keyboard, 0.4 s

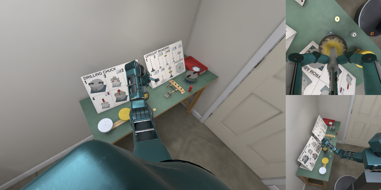R -2 634 533, 0 100 0, -72 0 -69, 19, tips 0 -19 135, 15 8 135, -15 9 135. Base. Head 46 52. Camera 825, 0 79 61, 100 0 0

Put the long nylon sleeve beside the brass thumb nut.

> r37 x15
